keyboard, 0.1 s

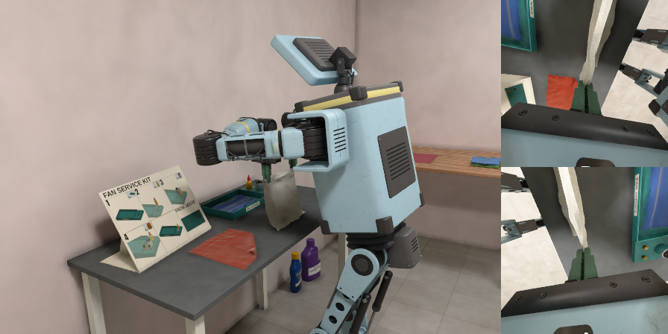R 168 426 1698, 1 100 1, -82 0 57, 2. L 46 427 1525, 0 100 -1, 82 0 -58, 3. Base. Camera 635, -1 24 97, 100 4 0

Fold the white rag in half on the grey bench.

R> a15 f14 w12 x2 L> a16 f14 w11 z3
